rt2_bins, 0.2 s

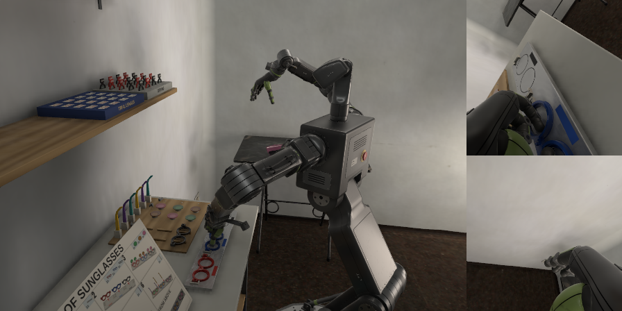R 481 -178 452, 0 0 -100, 100 0 0, 96, tips 15 -12 123, 21 106 124, 4 106 125, -13 107 122, -28 104 102. L 311 353 10, 26 14 -95, -49 87 0, 12, tips 18 -28 107, 18 -64 108, 6 -45 64, -10 -42 58, -22 -41 52. Base. Camera -480 1206 782, 60 -73 -34, -77 -64 1

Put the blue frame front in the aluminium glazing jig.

0 128 128 128 128 128 128 0 128 128 128 128 128 128 128 128 128 128 128 128 128 128 128 128 128 128 128 128 128 223 128 131 129 127 124 130 128 128 128 128 129 128 128 128 128 128 128 128
